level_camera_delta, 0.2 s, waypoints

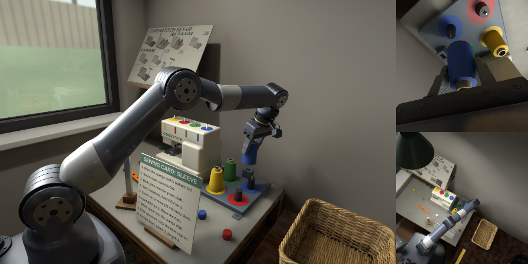R 209 333 761, -17 95 24, -82 0 -58, 50. Base. Camera 520, 1 33 94, 100 -4 0

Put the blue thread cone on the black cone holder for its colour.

R518535500501500501494 B500500500
